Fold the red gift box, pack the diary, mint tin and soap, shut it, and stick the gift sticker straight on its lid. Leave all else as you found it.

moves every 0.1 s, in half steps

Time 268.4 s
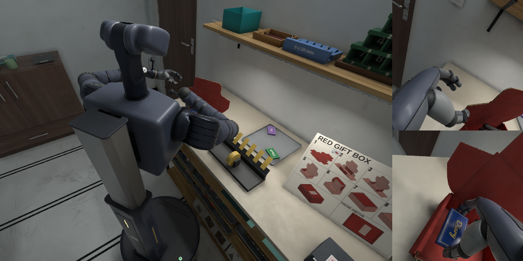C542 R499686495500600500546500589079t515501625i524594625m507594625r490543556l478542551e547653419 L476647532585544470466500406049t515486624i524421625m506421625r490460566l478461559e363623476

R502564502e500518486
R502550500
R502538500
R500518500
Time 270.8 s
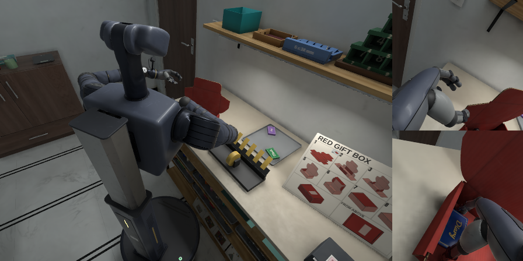C542 R500698495500600500546500589092t515493625i524601626m507600625r490541565l478540558e546657416 L476647532585544470466500406049t515486624i524421625m506421625r490460566l478461559e363623476

Rr500499501
Rl500499501
hold
hold
R500480500
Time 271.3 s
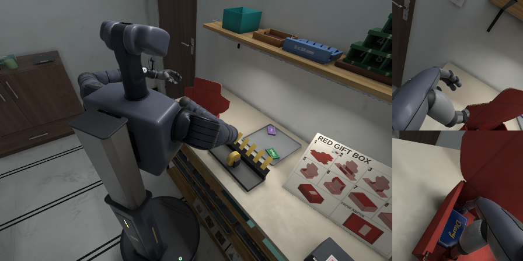C542 R500698495500600500546500589092t515493625i524601626m507600625r490540566l479539560e546657416 L476647532585544470466500406049t515486624i524421625m506421625r490460566l478461559e363623476

R500450500
R500416500
R497392494e506458529
R512386484e522454523
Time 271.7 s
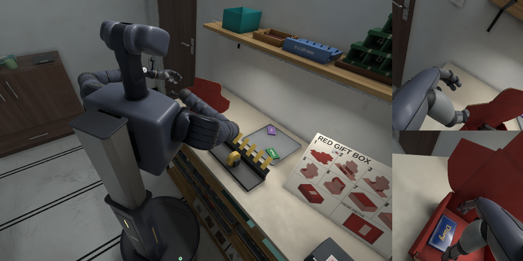C542 R500682494500600501546500589092t515493625i524601626m507600625r490540566l479539560e548652419 L476647532585544469466500406049t515486624i524421625m506421625r490460566l478461559e363623476

R538398472498498498500
R572432457498494498500
R601464447500492498500
R616488438500492498500
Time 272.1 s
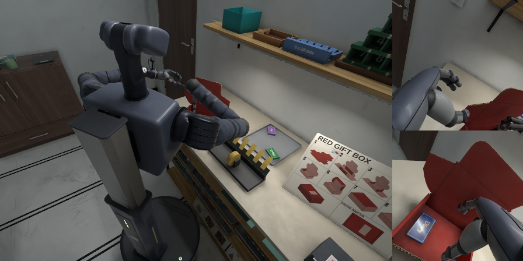C542 R513667486501600501543499590092t515493625i524601626m507600625r490540566l479539560e560646414 L476647532585544469466500406049t515486624i524421625m506421625r490460566l478461559e363623476

R618492436498492498500e593484401
R616492436498492498500e587476394
R616490438500492498500e578470385
R616492438500488498500
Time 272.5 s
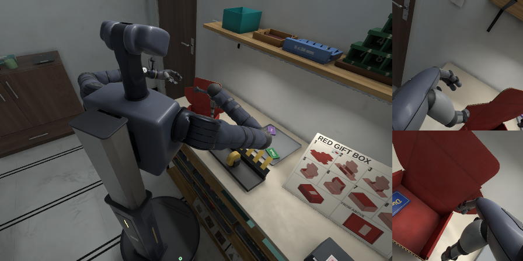C542 R535665474502600500538499593092t515493625i524601626m507600625r490540566l479539560e579642391 L476647532585544470466500406049t515486624i524421625m506421625r490460566l478461559e363623476

R618494440500486498500
R618496440497484496500
R619496442499480496500
R619498444499476496500
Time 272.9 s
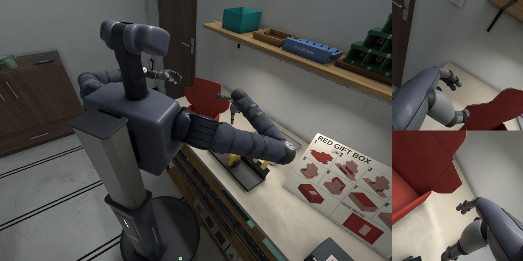C542 R560664461504600500527499596092t515493625i524601626m507600625r490540566l479539560e589632364 L476647532585544470466500406049t515486624i524421625m506421625r490460566l478461559e363623476

R619500444499474494500
R619500444499472494500
R619502442499472494500
R615506443499474494500
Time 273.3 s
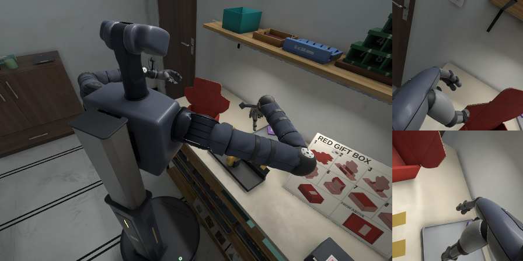C542 R589664448509600501505499600092t515493625i524601626m507600625r490540566l479539560e590618344 L476647532585544470466500406049t515486624i524421625m506421625r490460566l478461559e363623476

R608514439499474494500
R594528438499476494500
R573544435499478496500
R555560433499482496500
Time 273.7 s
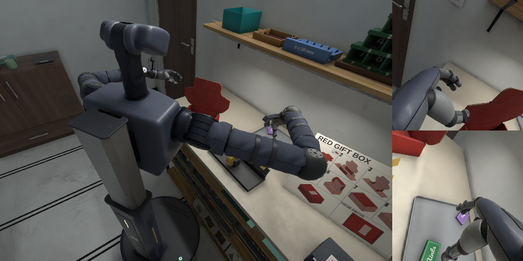C542 R607668436512599502490499599092t515493625i524601626m507600625r490540566l479539560e588609334 L476647532585544470466500406049t515486624i524421625m506421625r490460566l478461559e363623476

R541566435499484496500
R525550452499488496500
R511524478
hold
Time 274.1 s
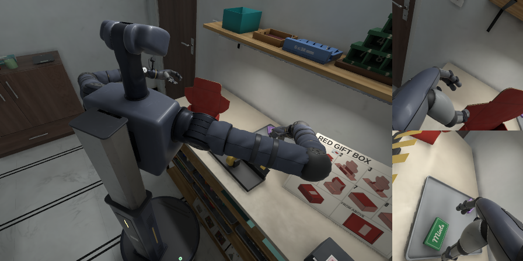C542 R615680425514599503480500598092t515493625i524601626m507600625r490540566l479539560e587606331 L476647532585544470466500406049t515486624i524421625m506421625r490460566l478461559e363623476

hold
hold
hold
R500524498500502500500t500504500i500496500m499495500
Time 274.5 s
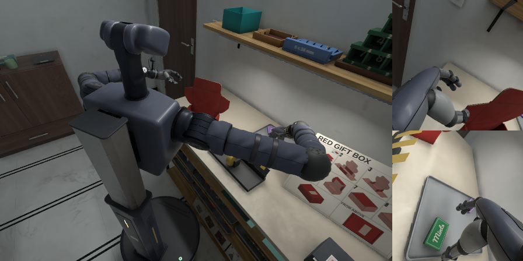C542 R615680425514599503480500598092t515493625i524601626m507600625r490540566l479539560e587606331 L476647532585544470466500406049t515486624i524421625m506421625r490460566l478461559e363623476

R497548496
R497558496500502502500m500495500
R500550498500502500500t500503499i500497499
R500540498500502500500t500504500i500499500m500497500
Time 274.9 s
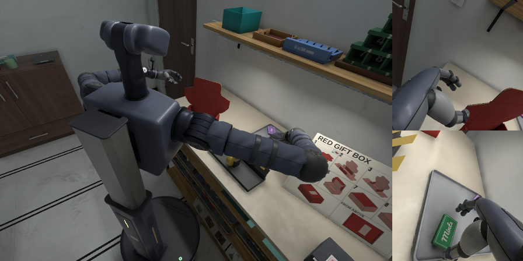C542 R615690424513599502481500598082t515498625i524596626m506594625r490540566l479539560e588610333 L476647532585544470466500406049t515486624i524421625m506421625r490460566l478461559e363623476

R498532500t501516501i499493501m500491500r500501498l500501498
R498528500t500501500i500499500m500500501r500500501l501500500
R500526500t500497499m500503500r500500501
R500518500t500492499l500500501
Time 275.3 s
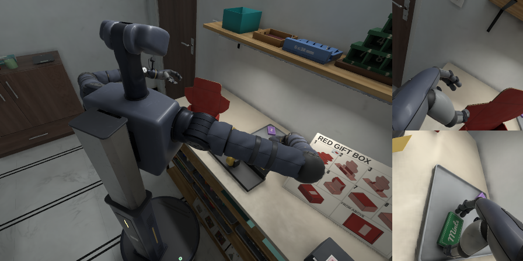C542 R615696424513599502482500598075t515503625i524593626m506592626r490540566l479539559e588613334 L476647532585544470466500406049t515486624i524421625m506421625r490460566l478461559e363623476

R500510500
hold
hold
Rt500501500
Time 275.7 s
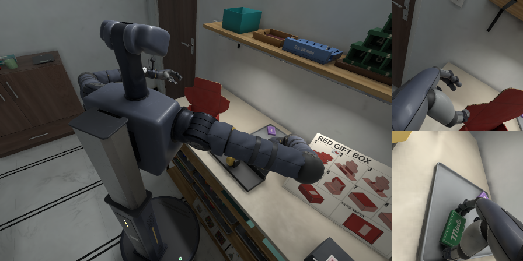C542 R615698424513599503482500598080t515499624i524594625m506594625r490540566l479539560e588614335 L476647532585544470466500406049t515486624i524421625m506421625r490460566l478461559e363623476

hold
Rt500506500i500495500m500495500
Rt500506500
Rt500506500i500495500m500495500
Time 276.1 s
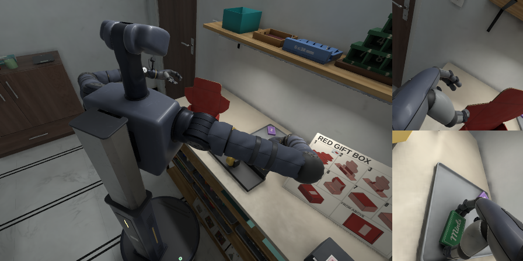C542 R615698424513599503482500598073t515503624i524590625m506591625r490540566l479539560e588614335 L476647532585544470466500406049t515486624i524421625m506421625r490460566l478461559e363623476

Rt500502500i500499500m500499500
Rt500516500i499493500m500493499r500500498l500500499
Rt501531497i499486500m500486498r500500497l501500497
Rt502540494i499481499m500481497
Ri499481499r500500497l501501497
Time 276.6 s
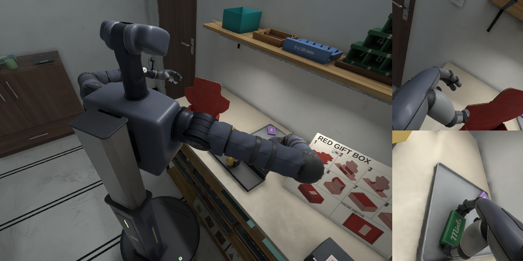C542 R615697424513599503482500598069t515506624i524589625m507590625r490540564l479539557e588614335 L476647532585544470466500406049t515486624i524421625m506421625r490460566l478461559e363623476

Rt503540493i498479499m499479497r500500497
Rr500500497l500500498
Rr500500497l500500498
hold
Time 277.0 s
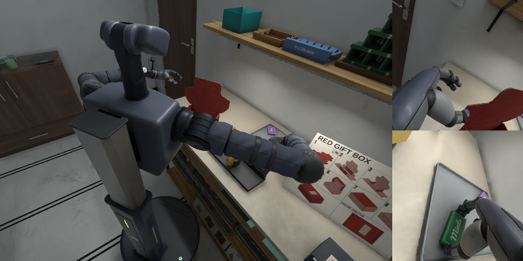C542 R615697424513599503482500598069t515505625i523589625m506590625r490540560l479540554e588614335 L476647532585544470466500406049t515486624i524421625m506421625r490460566l478461559e363623476

Rr500501497l500501498
R500486500
R500462500t502539493i499480499m500481497l500501498
R496434513500502500500r499501498
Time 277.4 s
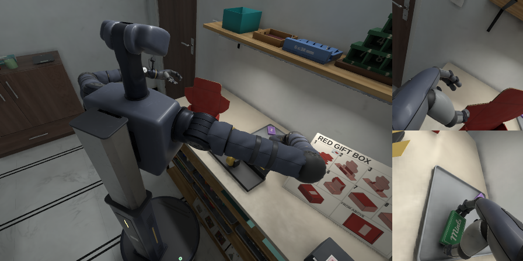C542 R615692424513599503482500598069t515505625i523589625m506590625r490541557l479541552e588612334 L476647532585544470466500406049t515486624i524421625m506421625r490460566l478461559e363623476

R485414535500506500500
R472406557500510500500
R460406571500512500500t502538494r500502499l500501499
R440422574500516500500
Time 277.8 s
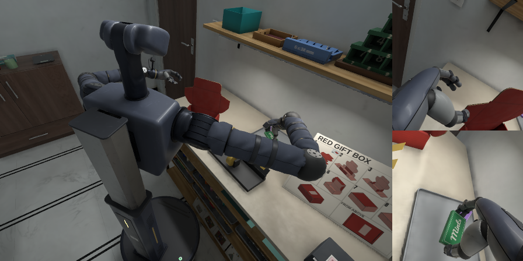C542 R608673437514599502489500599069t515505625i524589625m506590625r490543556l478542551e588611335 L476647532585544470466500406049t515486624i524421625m506421625r490460566l478461559e363623476

R416444571500522500500
R396464564500524500500e509536547
R385478559500526500500e509540557
R381488556500526500500e505554572
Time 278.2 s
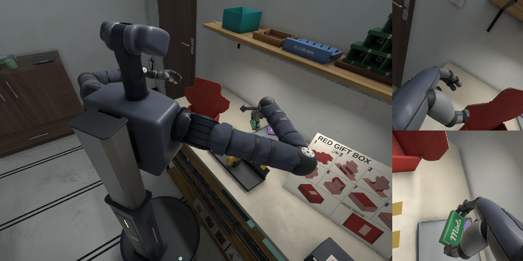C542 R589666449514599499504500600069t515505625i524589625m506590625r490543556l478542551e590619345 L476647532585544470466500406049t515486624i524421625m506421625r490460566l478461559e363623476

R379492556500526502500
R381492556500526500500
R383492556500524500500
R383496556500522500500
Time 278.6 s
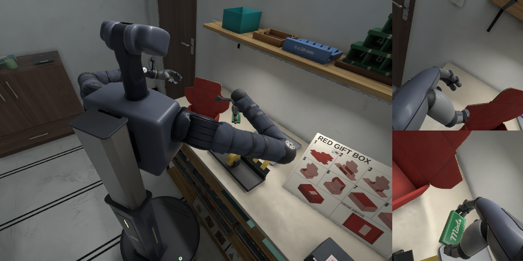C542 R561664462513599497525500597069t515505625i524589625m506590625r490543556l478542551e588633368 L476647532584544470466500406049t515486624i524421625m506421625r490460566l478461559e363623476

R385500555500520500500
R387502555500518500500e446538627
R391506555500516500500e435528623
R391508555500512500500e428522614
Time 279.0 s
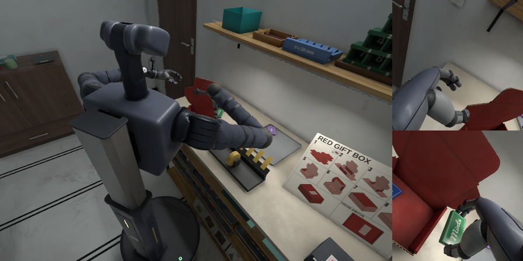C542 R537665474513599495537500593069t515505625i524589625m506590625r490543556l478542551e577642395 L476647532585544470466500406049t515486624i524421625m506421625r490460566l478461559e363623476

R391510555500512500500e421518607
R393510556500512500500
R393510556500512500500
R415508543500508500500
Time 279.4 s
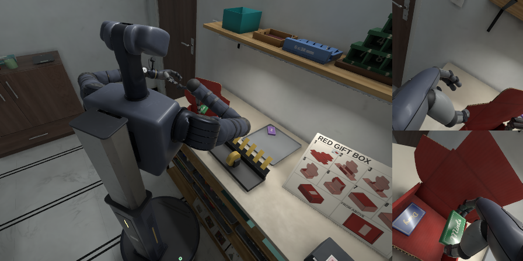C542 R517667485512599494545500590069t515505625i524589625m506590625r490543556l478542551e559645416 L476647532585544470466500406049t515486624i524421625m506421625r490460566l478461559e363623476

R459504520
R492500503
hold
R502500498500500500500
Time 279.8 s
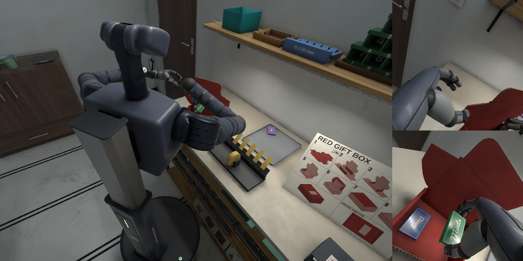C542 R511668487512599494546500589069t515505625i524589625m506590625r490543556l478542551e554645420 L476647532585544470466500406049t515486624i524421625m506421625r490460566l478461559e363623476

hold
hold
hold
R504536501
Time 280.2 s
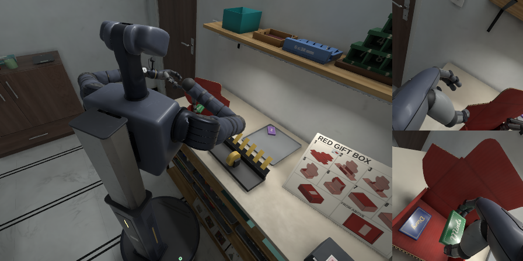C542 R511668487512599494546500589069t515505625i524589625m506590625r490543556l478542551e554645420 L476647532585544470466500406049t515486624i524421625m506421625r490460566l478461559e363623476

R505574503
R505594503e500532474
R503590504e500528476
R502580502e497526478
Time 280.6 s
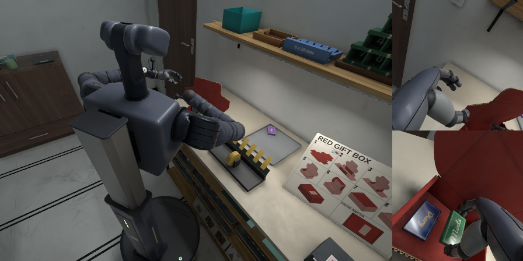C542 R512687488513599493546500589069t515505625i524589625m506590625r490543556l478542551e554652415 L476647532585544470466500406049t515486624i524421625m506421625r490460566l478461559e363623476

R502568502e495524482
R502550502
R502538500
R500520498
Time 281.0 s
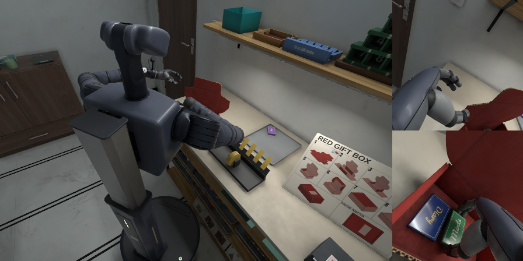C542 R512698488512599493546500589069t515505625i524589625m506590625r490543556l478542551e553656412 L476647532585544470466500406049t515486624i524421625m506421625r490460566l478461559e363623476

R500506498
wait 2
Rt501529497i499485500m500486499
Rt500510500i500495500m500495500
Rt500499500i500501500m500501500
Rt500498500i500502500m500502500
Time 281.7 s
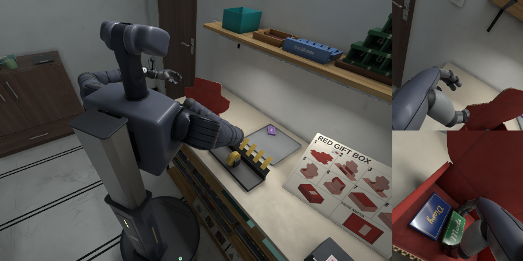C542 R512698488512599494546500589071t515504624i524589625m506590625r490543556l478542551e553656412 L476647532585544470466500406049t515486624i524421625m506421625r490460566l478461559e363623476

Rt500497500i500503500m500503500
Rt500497500i500504500m500504500
Rt500495500i500505500m500505500r500498504l500498503
Rt500497500i500502500m500502500l501497505
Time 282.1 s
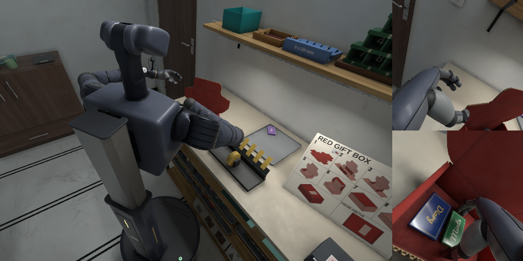C542 R512698488512599494546500589082t515498624i524595625m506596625r490542558l478541552e553656412 L476647532585544470466500406049t515486624i524421625m506421625r490460566l478461559e363623476

Ri500501500r500498507l501497505
Rr500500504l501499504
R500500500t500501500r500500502l500500504
Rr500500502
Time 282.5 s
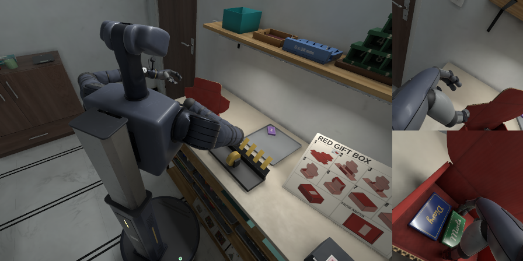C542 R512698488512599494546500589082t515498624i524595625m506596625r490541563l479539558e553656412 L476647532585544470466500406049t515486624i524421625m506421625r490460566l478461559e363623476

Rr500500502
R500496500r500500502
R500470500r500500502
R500440500
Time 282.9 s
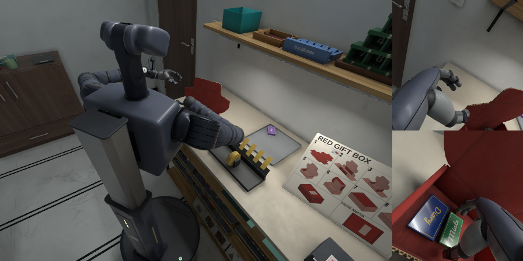C542 R512696488512599494546500589082t515499624i524595625m506596625r490541565l478539559e553655413 L476647532585544470466500406049t515486624i524421625m506421625r490460566l478461559e363623476

R499408496503500504500r500499501
R503390491503500508500e520464515
R523392478503498510500e538462498
R550410466503494508500e555466476
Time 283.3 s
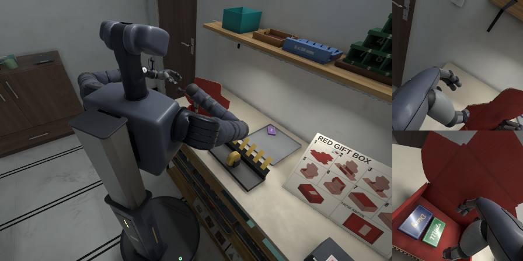C542 R515672485507600497545500589082t515499624i524595625m506596625r490540566l478539559e557649414 L476647532585544469466500406049t515486624i524421625m506421625r490460566l478461559e363623476

R582444453501490506500e574476442
R605472446500488502500e584482413
R615488441500488502500e585480394
R615490443500488502500
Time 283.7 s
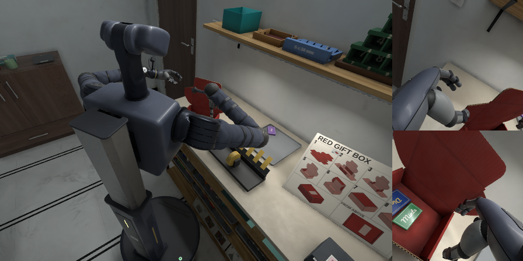C542 R537666474505600498537500593082t515499624i524595625m506596625r490540566l478539559e574644398 L476647532585544469466500406049t515486624i524421625m506421625r490460566l478461559e363623476

R618492448498488502500
R619492458498488502500
R623498472500490502500
R627502485502490502500
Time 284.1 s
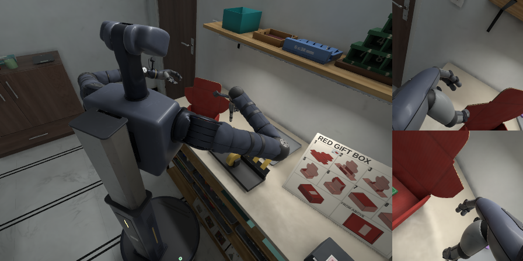C542 R563665466504600498529501596082t515499624i524595625m506596625r490540566l478539559e586637374 L476647532585544470466500406049t515486624i524421625m506421625r490460566l478461559e363623476

R629506497503492504500
R630506503501492504500
R628508507501492504500
R627508510502494502500e506480489
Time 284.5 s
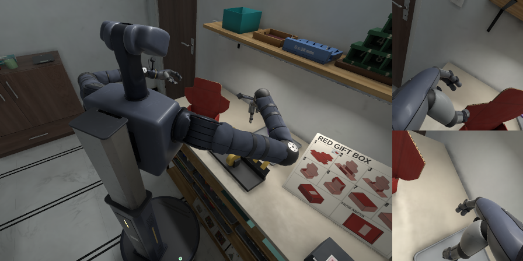C542 R590667467501600499523501597082t515499624i524595625m506596625r490540566l478539559e589632365 L476647532585544470466500406049t515486624i524421625m506421625r490460566l478461559e363623476

R625514510502494502500e503488504
R619520509502494502500
R605532513
R595542514500498500500
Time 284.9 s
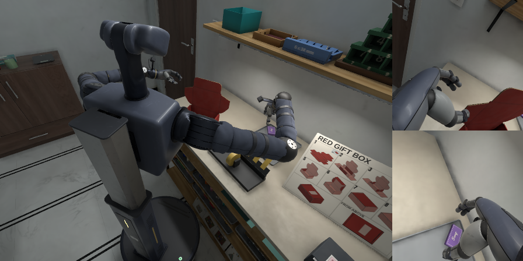C542 R614672469499600500520500598082t515499624i524595625m506596625r490540566l478539559e589631368 L476647532585544470466500406049t515486624i524421625m506421625r490460566l478461559e363623476

R586550518
R573550517
R542532510
R513512504
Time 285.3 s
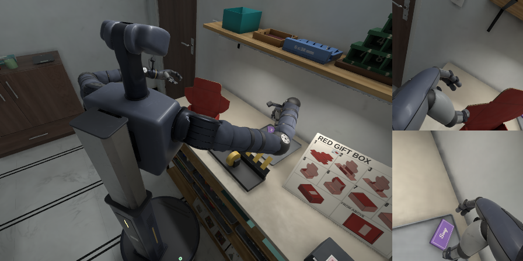C542 R627680472499600500519500598082t515499624i524595625m506596625r490540566l478539559e586633378 L476647532584544470466500406049t515486624i524421625m506421625r490460566l478461559e363623476

R500500500
hold
hold
hold
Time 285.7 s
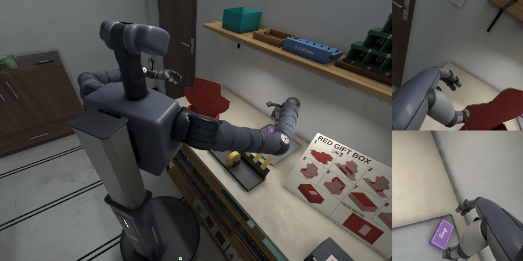C542 R627680472500600500519500598082t515499624i524595625m506596625r490540566l478539559e586633378 L476647532585544470466500406049t515486624i524421625m506421625r490460566l478461559e363623476

hold
R500500502
hold
hold
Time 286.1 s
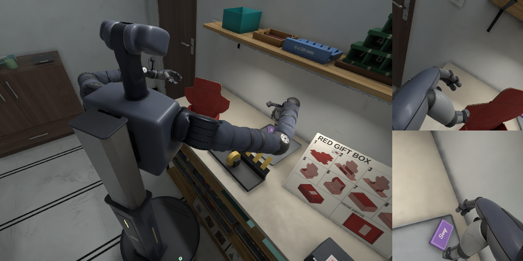C542 R627680472500600500519500598082t515499624i524595625m506596625r490540566l478539559e586633379 L476647532585544470466500406049t515486624i524421625m506421625r490460566l478461559e363623476

hold
R500524500t500504500i500499500m500498500
R502548500t501515501i499493501m500492500r500501498l501500499
R502558498t500505500i500497500m500497500r500501500l501500500
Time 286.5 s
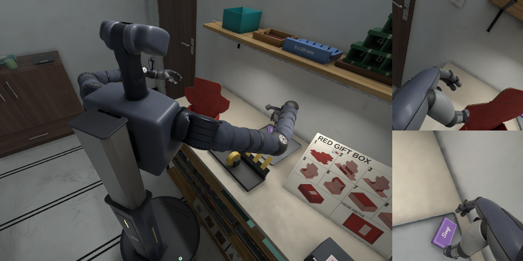C542 R627685472500600500519500598075t515504625i524593626m506593625r490540565l479539559e585635380 L476647532585544470466500406049t515486624i524421625m506421625r490460566l478461559e363623476

R502550500t501516500i500491501m500491500r500500498l500500499
R500540500t500493499i500501499m500502500r500500501l500500501
R498532500
R500526498
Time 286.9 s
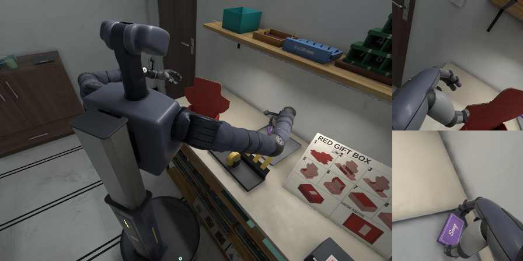C542 R627695472500600500519500598072t515504624i523591625m506591625r490541566l479539559e584639381 L476647532585544470466500406049t515486624i524421625m506421625r490460566l478461559e363623476

R500524498
R500516500
hold
R500500500
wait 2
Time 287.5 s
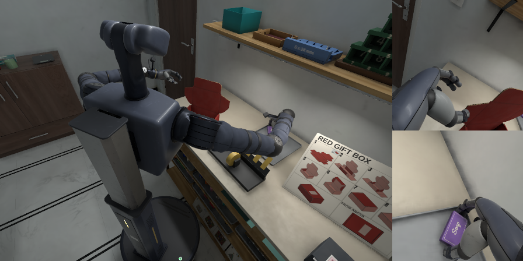C542 R627698472500600500519500598075t515502624i523592625m506592625r490541566l479539559e583640382 L476647532585544470466500406049t515486624i524421625m506421625r490460566l478461559e363623476

hold
Rt500507500i500494500m500495500
hold
Ri500494500m500495500
Rt500502500i500498500m500499500
Rt501516500i500492500m500493499r500500499l500500499
Rt502531497i499485500m500487498r500500497l500500497
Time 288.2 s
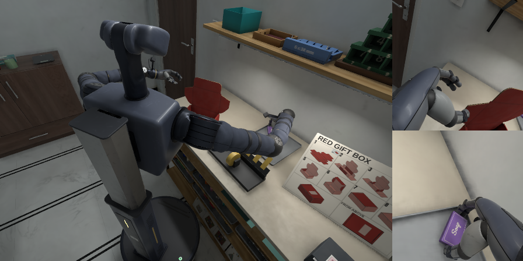C542 R627698472500600500519500598068t515505624i524588625m507588625r490541566l479539559e583640382 L476647532585544470466500406049t515486624i524421625m506421625r490460566l478461559e363623476

Rt503541493i499480499m499482497
Ri499480499m499482497r500500497l501501497
Ri499478498m499481496r500500497l501501498
Rl501501498
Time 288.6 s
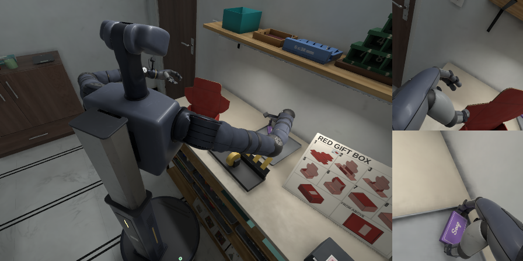C542 R627698472500600500519500598066t515507625i524588625m506588625r490541562l479540556e583640382 L476647532585544470466500406049t515486624i524421625m506421625r490460566l478461559e363623476

Ri498479498r500500497l500500498
Rt502536493i498480498m500483497l500500498
Rt502533495i499482499m500484498r500501497l500500498
R500486500t501530496i499483499m500486498l500501498
R500464500t501528496i499484499m500487498r499501498
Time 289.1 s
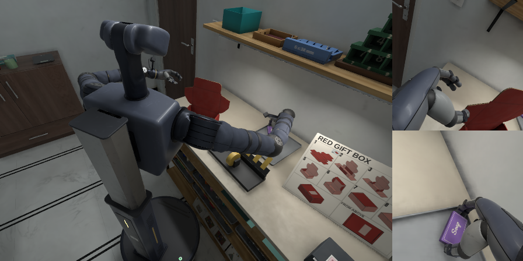C542 R627697472500600500519500598066t515507625i524588625m507588625r490541558l479541552e583640381 L476647532585544470466500406049t515486624i524421625m506421625r490460566l478461559e363623476

R488438498t501527497i499485500r499501498l500501499
R462420491500502500500t501526497m499488498l500501499
R435414485500504500500i499486499r500501499e523470438
R416416480500506500500t502528497i499485499m499487498r500501499
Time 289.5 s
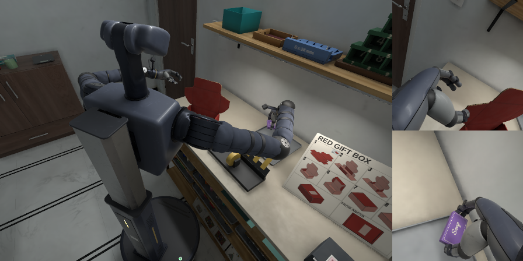C542 R622684471500600500520500598066t515506624i524588626m506588625r490542556l478542551e587635373 L476647532585544469466500406049t515486624i524421625m506421625r490460566l478461559e363623476

R400428480500508500500t503535494i499481498m500483497
R386446482500510502500t503536494
R379464486500510502500
R375476486498510502500
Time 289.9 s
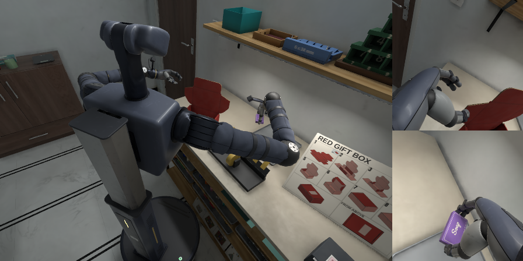C542 R597669467501600501527499596066t515506624i524587625m507587625r490543556l478542551e589631363 L476647532585544469466500406049t515486624i524421625m506421625r490460566l478461559e363623476

R373484487498512502500
R373486487498512502500t503534495i498482499m499484498
R373488490500510502500
R374490498500510500500
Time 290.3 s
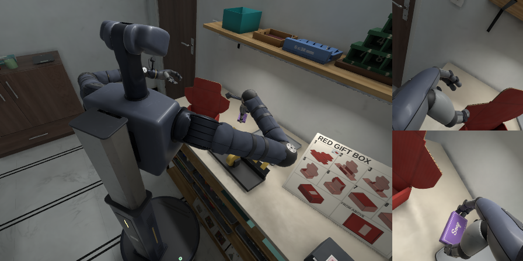C542 R574666464500600500535500594066t515506624i524587625m506587625r490543556l478542551e588634366 L476647532585544470466500406049t515486624i524421625m506421625r490460566l478461559e363623476

R376494510498510500500e479532576
R380498526498508500500e469534594
R385504539498508500500e457536605
R390508551500508500500
